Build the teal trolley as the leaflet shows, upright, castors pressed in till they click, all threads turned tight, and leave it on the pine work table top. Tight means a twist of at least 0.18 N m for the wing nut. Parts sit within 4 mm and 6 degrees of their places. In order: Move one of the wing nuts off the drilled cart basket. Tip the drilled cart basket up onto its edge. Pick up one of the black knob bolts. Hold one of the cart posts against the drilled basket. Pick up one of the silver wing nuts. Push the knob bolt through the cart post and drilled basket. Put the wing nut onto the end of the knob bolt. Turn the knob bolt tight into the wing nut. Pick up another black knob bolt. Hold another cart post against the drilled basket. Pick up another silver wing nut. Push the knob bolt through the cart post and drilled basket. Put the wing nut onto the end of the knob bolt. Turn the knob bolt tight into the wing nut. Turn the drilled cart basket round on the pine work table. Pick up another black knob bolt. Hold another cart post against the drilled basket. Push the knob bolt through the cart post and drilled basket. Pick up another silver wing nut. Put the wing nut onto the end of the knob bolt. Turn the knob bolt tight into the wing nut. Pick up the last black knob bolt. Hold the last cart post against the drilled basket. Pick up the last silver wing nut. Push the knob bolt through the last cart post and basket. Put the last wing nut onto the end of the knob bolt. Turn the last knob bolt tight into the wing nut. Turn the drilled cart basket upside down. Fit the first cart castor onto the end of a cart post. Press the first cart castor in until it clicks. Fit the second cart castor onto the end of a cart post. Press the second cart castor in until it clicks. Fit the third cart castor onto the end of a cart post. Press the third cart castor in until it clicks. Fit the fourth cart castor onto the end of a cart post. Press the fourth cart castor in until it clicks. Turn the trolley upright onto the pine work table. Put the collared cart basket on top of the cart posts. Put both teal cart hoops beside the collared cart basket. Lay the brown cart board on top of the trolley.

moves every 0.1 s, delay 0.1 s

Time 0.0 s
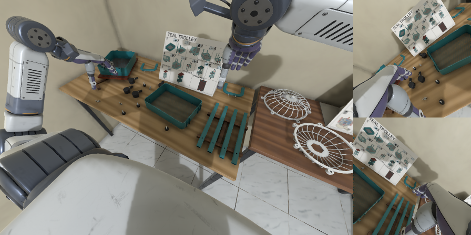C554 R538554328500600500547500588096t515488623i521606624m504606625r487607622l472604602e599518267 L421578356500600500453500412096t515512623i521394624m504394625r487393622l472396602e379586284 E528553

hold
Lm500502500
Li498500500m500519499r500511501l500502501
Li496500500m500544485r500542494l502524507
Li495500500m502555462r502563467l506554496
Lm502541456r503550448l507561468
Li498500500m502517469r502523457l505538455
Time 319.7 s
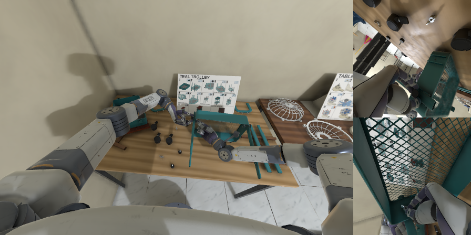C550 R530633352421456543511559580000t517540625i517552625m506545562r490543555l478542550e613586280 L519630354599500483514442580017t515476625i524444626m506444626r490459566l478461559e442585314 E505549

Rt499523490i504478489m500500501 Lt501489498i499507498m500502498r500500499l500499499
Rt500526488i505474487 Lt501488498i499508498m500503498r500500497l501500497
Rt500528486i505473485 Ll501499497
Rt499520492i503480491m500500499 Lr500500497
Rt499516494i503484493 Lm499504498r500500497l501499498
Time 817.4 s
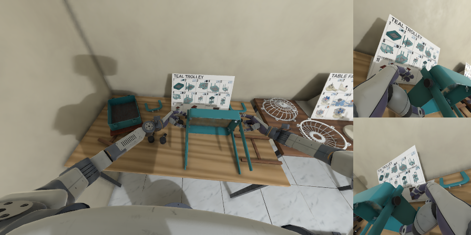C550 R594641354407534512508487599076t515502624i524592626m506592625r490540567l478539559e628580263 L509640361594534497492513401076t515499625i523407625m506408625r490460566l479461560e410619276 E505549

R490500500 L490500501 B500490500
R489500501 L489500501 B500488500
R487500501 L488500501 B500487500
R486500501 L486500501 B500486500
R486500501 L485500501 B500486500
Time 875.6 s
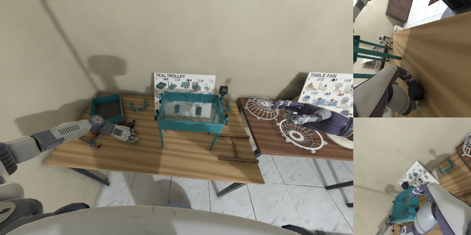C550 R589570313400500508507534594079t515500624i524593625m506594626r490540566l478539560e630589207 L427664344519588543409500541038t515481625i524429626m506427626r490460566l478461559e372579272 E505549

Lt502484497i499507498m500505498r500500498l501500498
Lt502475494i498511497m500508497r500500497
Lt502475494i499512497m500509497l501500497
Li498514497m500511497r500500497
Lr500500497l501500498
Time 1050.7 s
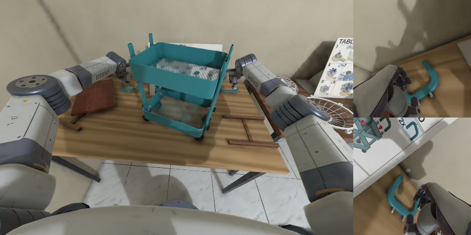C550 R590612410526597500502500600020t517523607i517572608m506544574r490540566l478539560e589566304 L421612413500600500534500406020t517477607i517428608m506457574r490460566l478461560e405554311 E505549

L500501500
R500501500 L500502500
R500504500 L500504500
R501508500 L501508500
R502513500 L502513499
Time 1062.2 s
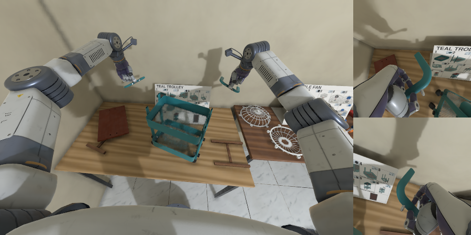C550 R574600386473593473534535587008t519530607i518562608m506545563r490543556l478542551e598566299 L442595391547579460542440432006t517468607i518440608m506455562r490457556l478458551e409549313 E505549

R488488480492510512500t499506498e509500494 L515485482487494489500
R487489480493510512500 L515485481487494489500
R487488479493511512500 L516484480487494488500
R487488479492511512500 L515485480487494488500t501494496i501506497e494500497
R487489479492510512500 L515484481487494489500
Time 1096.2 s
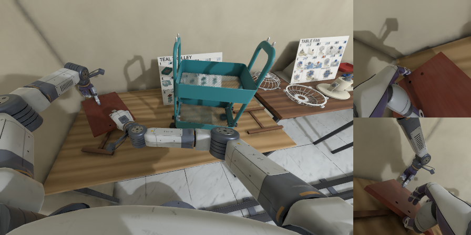C550 R423620340451575543451435558036t515521624i524572625m506572625r490540566l478539560e542596298 L373624389509597479561478424096t515512623i524392623m506392625r490460566l479461560e387560297 E505549

R498495504 L506498498m501513502e499494499
R498491504e497495499 L506494498m501514502e499490500
R498487505e497490498 L507489498e499488499
R498483504t503524494e497486498 L507485498i500517504e499486499
R498480504e497483499 L507482498m500515502e499482499
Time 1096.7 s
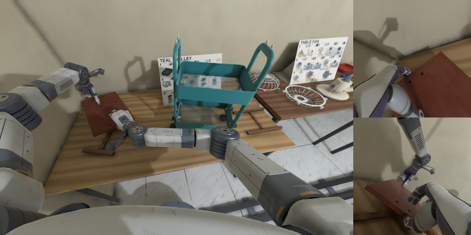C550 R423620340451576543451435557035t515522624i524572625m506572625r490540566l478539560e542596298 L373624389509597479561478424096t515512623i524392623m506392625r490460566l479461560e387559297 E505549

R498477504e497481500 L506479497e498480499
R498472505e497479500 L506475497e498478498
R498472505t503523494e497478500 L506475497m500516501e498478498
R498476504e497479499 L507478498e499478499
R498477504t503523495e497480499 L507479498i501517504e499478499
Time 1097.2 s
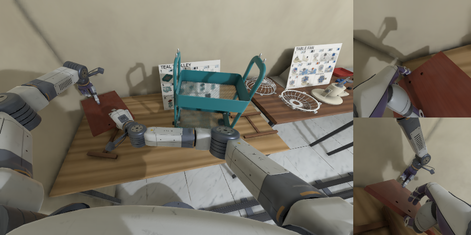C550 R423618340451576543451435558035t515522624i524572625m506572625r490540566l478539560e542595298 L373622389509597479561478424096t515512623i524392623m506392625r490460566l479461560e386559297 E505549

R498476505e497480499 L507479498m500516501e499479499
R498476505e497479499 L506479498m500517502e499479499
R498476504e497479499 L506479497i500516504e499478499
R498476504e497479499 L507478497e498478499
R498477505e497480499 L507479498e499479499
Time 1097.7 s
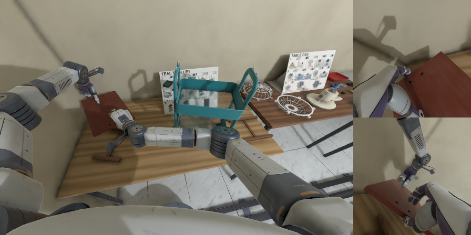C550 R423618340451576543451435558036t515521625i524572625m506572625r490540566l478539560e542595298 L373623389509597479561478424096t515512623i524393623m506393625r490460566l479461560e386559297 E505549

R498478505e497481499 L506481498e499480499
R498477505e497481499 L506480498e499480499
R497476504e497481499 L506479498e499480499
R498477504e497481499 L506480497m500517501e499480499
R498478504t503525494e497481499 L507481497m500518501e499480499
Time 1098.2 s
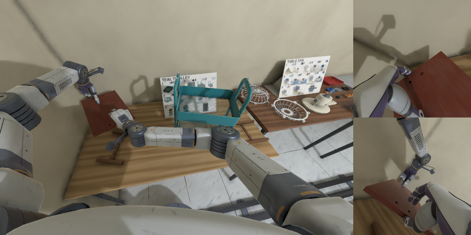C550 R423618341451576543451435558036t515521625i524572625m506572625r490540566l478539560e542595298 L373622389509597479561478424096t515512623i524393623m506393625r490460566l479461560e386559297 E505549

R498479504e497482498 L507481497e499481499
R498477504e497480499 L507479498e499479499
R498477505e497480499 L506480498e499479499
R498477505e497481499 L506480498e499480499
R497478504t504525493e496482498 L507481497e499481499
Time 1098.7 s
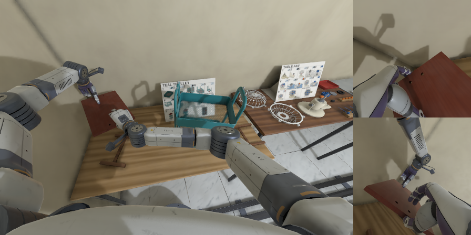C550 R423618341451576543451435558036t515521625i524572625m506572625r490540566l478539560e542594298 L373623389509597479561478424096t515512623i524393624m506393625r490460566l479461560e386558297 E505549

R497476504e497480499 L507479497e499479499
R498477504e497480499 L507479497i499515504e499479499
R498476505e497479499 L507478498m500518502e499478499
R498476505t502524494e497480499 L507479497e499479499
R498477505e497481499 L507480497i500516504m500519502e499480499
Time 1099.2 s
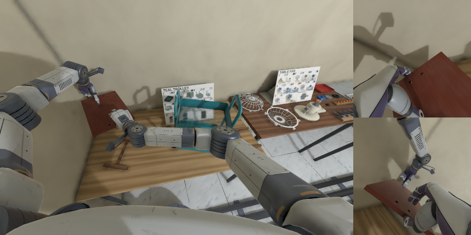C550 R423619340451576543451435558035t516522624i524572625m506572625r490540566l478539560e542595298 L373622389509597479561478424096t515512623i524393623m506393625r490460566l479461560e386559297 E505549

R498478504e497482499 L507481497e499481499
R497478504t502523494e497481499 L507481498e499480499
R497478505e496481499 L507481498e499480499
R498480505e497483498 L507483498e499481499
R498483504t503523495e497485497 L507486497m501520501e500483499
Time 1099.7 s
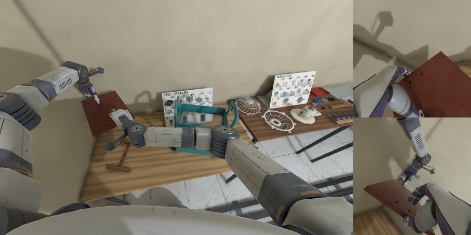C550 R423618340451576543451435558035t515522624i524572625m506572625r490540566l478539560e542595298 L373622389509597479561478424096t515512623i523393623m506393625r490460566l479461560e386559297 E505549

R498488504e496489497 L507491497e499488499
Re496495498 L506496497e499494499
R498497505 Lm500520501
L506500498
Rt503524495
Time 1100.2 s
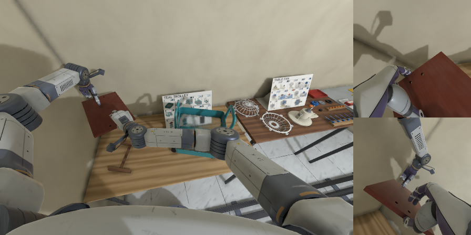C550 R423620340451576543451435558037t515520625i524572625m506572625r490540566l478539560e542596298 L373624389509597479561478424096t515512623i524393624m507393625r490460566l479461560e387559298 E505549

hold
Li500515504
R499496504 L508498497
R502495504 L510497497
R508492505502499501500t503525494 L514495495500499499500
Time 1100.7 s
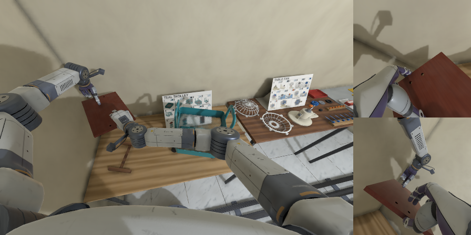C550 R424620340451576543451435558038t515519625i524572625m506572625r490540566l478539560e543596298 L374624389509597479561478424096t515512623i524394624m506394625r490460566l479461560e387559297 E505549

R515489505502498501500 L519491494500498499500
R521485505502497502500 L525487493499498499500
R528481506502497502500t503525494e531489508 L530483491499497499500
R534479506502496501500e537484509 L535480490500496499500
R537477506502495501500e542481508 L538478489500496499500
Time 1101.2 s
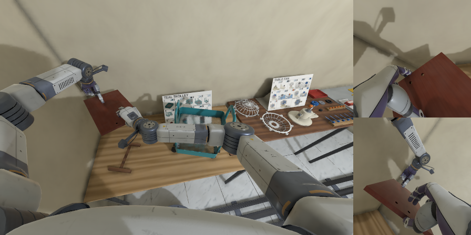C550 R437613341449575541447434554037t515520625i524572625m506572625r490540566l478539560e559591302 L384617386510598481567479428096t515512623i524394624m506394625r490460566l479461560e384556295 E505549

R538476506502494502500t503525494e543480505 L539477489500496499500m500518501
R538475506502494502500e543479502 L540476489500496499500
R538475506502495501500t503525494e542477500 L541476488499496499500
R538475506502495501500e541476497 L541476488499496499500
R538476505502494502500e540475494 L541477489500496499500
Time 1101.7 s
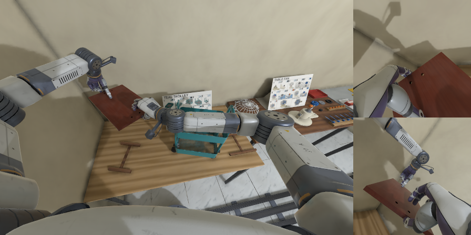C550 R457602343445575537443434548037t514520625i524572625m506572625r490540566l478539560e578581303 L399606382512598483573480435096t515512623i524394624m506394625r490460566l479461560e383552294 E505549

R538476505502494502500e540474491 L542476489500496498500m500517501
R537478505502494501500e536476489 L542479488500496498500
R538480505502494501500 L543481488500495499500
R538485505502493501500t504525494 L543485487500495499500
R538488505502493501500 L544487488500496499500m500516501
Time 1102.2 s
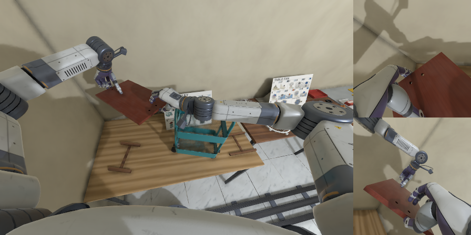C550 R479592344441574533438433541036t514521625i524572625m506572625r490540566l478539560e600566298 L417596377513598486580481443096t515512623i524394624m506395625r490460566l479461560e386548298 E505549

R539491505501494501500 L545491488500496499500e515494512
R540495504501494502500 L546495487500496499500e517494513
R540497505502493502500 L546497487500496499500
R539498505502493501500 L546498487500496499500m501515501
R539498504501493501500 L547498487500495498500
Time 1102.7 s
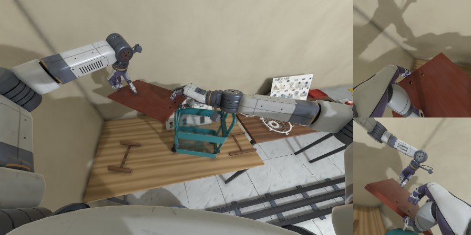C550 R503590346437573527434432533036t515522624i524572625m506572625r490540566l478539560e616557286 L437593372515598489586482452096t515512623i524394624m506395625r490460566l479461560e393545303 E505549

R538498504501493501500 L546498487500495498500e522491513
R538498504501493501500t504523494 L546498487500496499500e526481513
R538498504501493501500 L547498486500496499500m500514501e528478512
R537499503501493502500t504522495 L547498486500495499500e530479511
R537498504501493502500 L547498487501495499500i499514503e532482511
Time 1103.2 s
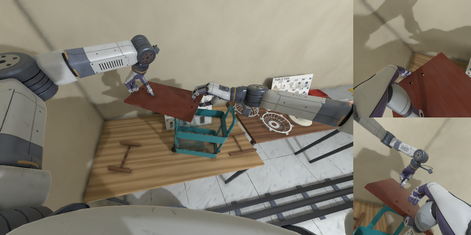C550 R526590349435573520431432524034t515523624i524572625m506572625r490540566l478539560e625552276 L458593366516598491591482462096t515512623i524394624m506395625r490460566l479461560e405540310 E505549

R536499504501493501500 L547498487501496499500e534482510
R535499504501493501500t503521495 L546498487500496499500e535484509
R534499503501493501500 L545497487500495498500m501513501e536484507
R533499503501493501500t502520495 L544498487501495498500e535488506
R530499503501493502500 L542499488501496499500e534494506
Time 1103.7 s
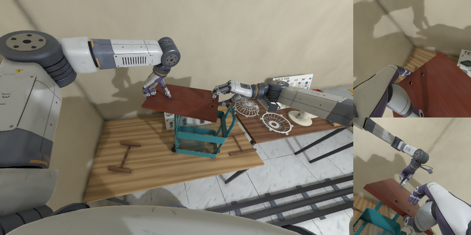C550 R551590351433573513429432514034t516523624i524572625m506572625r490540566l478539560e628552271 L481593360517598495595482473096t515512623i523395624m506395625r490460566l479461560e425530315 E505549

R527499503501494502500t502519496 L539499489501497499500e532497505
R523500503501495501500 L535500491500497499500m500512501e531492502
R519500502501495501500 L532500491500497499500e529491500
R516501502500495501500t502518496 L529500492501498498500i500514504m500511501e525496501
R513501502500496501500 L527501492501498498500
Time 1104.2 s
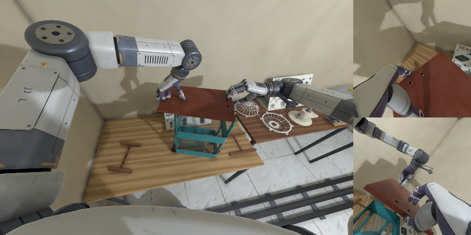C550 R566591353432573508428431508034t515523624i524572625m506572625r490540566l478539560e627553273 L496593356517598497596483480096t515512623i523395624m506395626r490460566l479461560e439527316 E505549

R511501502501496502500t502518496 L525501493500498499500i500514503
R510501501501496502500t502517496 L523501493500499499500i500514503m501510501
R508501501 L522501494501499499500
R505500501500497501500 L519500495
R502499500 L515499495500500498500m501509501
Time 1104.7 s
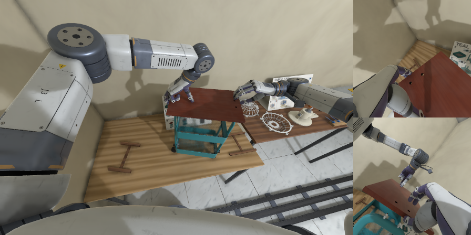C550 R575593353431572505428431504035t515522624i524572625m506572625r490540566l478539560e625555276 L504595353517599499597483484096t515512623i524395624m506395626r490460566l479461560e447529317 E505549

R499499500501498501500t502517497 L512499496500500498500
hold
R494498500
Lm500508501
hold
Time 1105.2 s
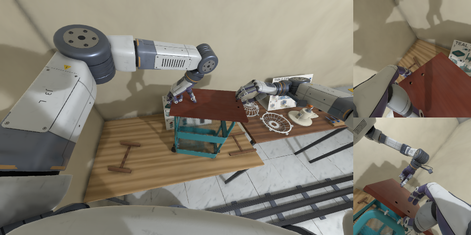C550 R577593354431573505427431503036t515521625i524572625m506572625r490540566l478539560e625555276 L506595353518598499597482485096t515512623i524395624m507395626r490460566l479461560e449529317 E505549

hold
Rt502518496 Lm501507501
L506499499
R493499499 L506500499
R493501499 L505502499
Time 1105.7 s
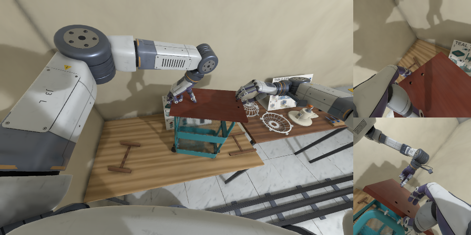C550 R577593354431573505427431503036t515521625i524572625m506572625r490540566l478539560e625555277 L506595353518598499597482485096t515512623i524395624m507395626r490460566l479461560e449529317 E505549

R493502499500500502500 L505503499500502499500m500507500
R492503498 L505504499500503499500
R492504498501500501500 L505505499501503499500
R492504498501501501500 L505504499
R492503497 L505502499m500507501
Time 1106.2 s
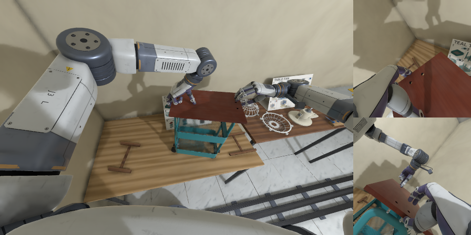C550 R576596353432573507427431504036t515521625i524572625m506572625r490540566l478539560e625556275 L506598353517598499597483483096t515512623i524394624m506394625r490460566l479461560e448531317 E505549

R492502498 L506500499500502499500
R492501499
hold
R493499499 Lm501507501
hold
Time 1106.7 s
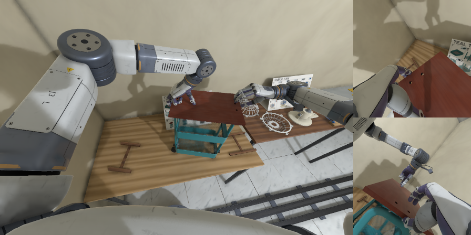C550 R576597353432573507427431505037t515520625i524572625m506572625r490540566l478539560e626556275 L506599354517598499597483483096t515512623i524394624m506394625r490460566l479461560e449531317 E505549

hold
hold
hold
L506499498
R493499499t503519496 L506500498
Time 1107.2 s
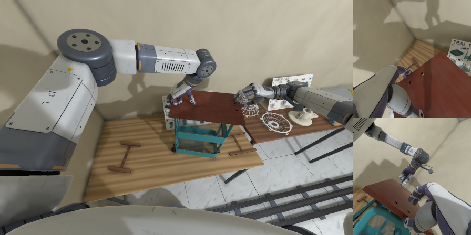C550 R576597353432573507427431505037t515520625i524572625m506572625r490540566l478539560e626556275 L506599354517598499597483483096t515512623i524394624m506393625r490460566l479461560e449531317 E505549

R493501499 L506501498
R493502499 L506502498
R493502500t502520496 L506503498
R493502500 L506503498
L506502498
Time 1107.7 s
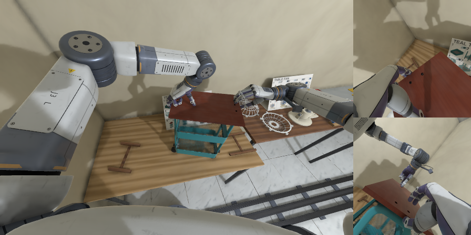C550 R576599353432573507427431504037t515520625i524572625m506572625r490540566l478539560e625557275 L506601354517598499597483483096t515512623i524394624m506393625r490460566l479461560e449532318 E505549

R493501499 L506501498
R493500499
hold
hold
R493499500t502521496 L506500498m500508501
R493500500 L506501498
